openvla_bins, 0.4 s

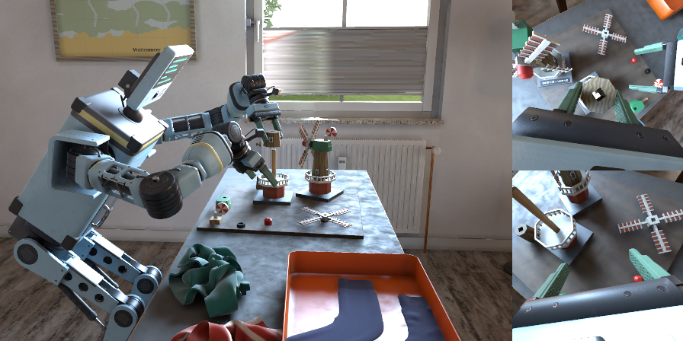R 21 26 1631, 53 65 55, 58 19 -79, 110. L 57 -116 1758, 32 92 -23, -81 14 -57, 55. Base. Camera 573, -1 -97 -26

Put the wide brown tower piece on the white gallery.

128 128 128 128 128 128 255 132 138 122 128 128 128 88 128 128 128
